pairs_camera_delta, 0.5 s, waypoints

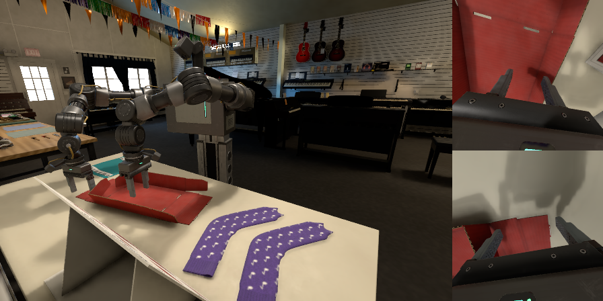R -601 170 888, 6 95 29, -94 -5 35, 110. L -324 145 790, 2 95 30, -35 29 -89, 60. Base. Camera 1254, -2 -95 -30

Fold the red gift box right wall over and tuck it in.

R: position x=+0 y=+1 z=+0 grip=+1 | L: position x=-24 y=+31 z=-36 rotation rx=-0.4 ry=+0.0 rz=+0.2 grip=-10 | base forward=+0 left=+0 turn_left=+0.0
